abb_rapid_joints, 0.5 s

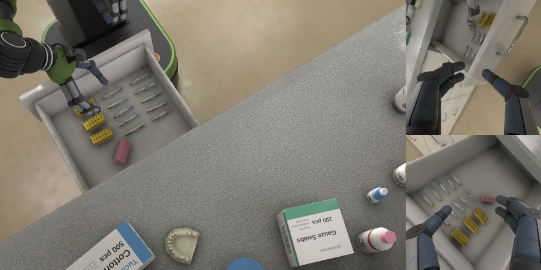R joints 8 -7 119 44 -113 30, 481 -147 152, 58 33 -74, 73 -61 30, 78, tips 0 -48 145, 12 47 147, -12 47 147. L joints -52 -23 139 9 -95 63, 325 -14 184, 71 -18 -68, -69 -36 -63, 29, tips 0 24 146, 12 -23 146, -12 -23 146. Torso joints 567. Camera 989 -164 1102, -28 18 -94, 54 84 0
T_ROB_R: MoveAbsJ [7.8,-6.7,118.6,44.0,-113.0,30.2], vmax, fine, tool0;
T_ROB_R: g_MoveTo 77.5;
T_ROB_R: Set_thumb [0.0,-47.7,145.3];
T_ROB_R: Set_index [11.5,46.9,146.6];
T_ROB_R: Set_middle [-11.5,46.8,146.7];
T_ROB_L: MoveAbsJ [-51.7,-22.6,138.7,8.5,-94.9,62.6], vmax, fine, tool0;
T_ROB_L: g_MoveTo 29.5;
T_ROB_L: Set_thumb [0.0,23.7,145.7];
T_ROB_L: Set_index [11.5,-22.5,146.4];
T_ROB_L: Set_middle [-11.5,-23.1,146.5];
Set_torso [566.5];

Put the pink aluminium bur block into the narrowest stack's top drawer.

T_ROB_R: MoveAbsJ [13.1,8.5,86.8,54.5,-105.9,26.0], vmax, fine, tool0;
T_ROB_R: g_MoveTo 78.1;
T_ROB_R: Set_thumb [0.0,-48.0,145.3];
T_ROB_R: Set_index [11.5,47.3,146.5];
T_ROB_R: Set_middle [-11.5,46.6,146.5];
T_ROB_L: MoveAbsJ [-70.7,-14.2,119.1,-7.0,-95.3,63.7], vmax, fine, tool0;
T_ROB_L: g_MoveTo 29.8;
T_ROB_L: Set_thumb [0.0,24.0,145.8];
T_ROB_L: Set_index [11.5,-22.9,146.5];
T_ROB_L: Set_middle [-11.5,-23.5,146.5];
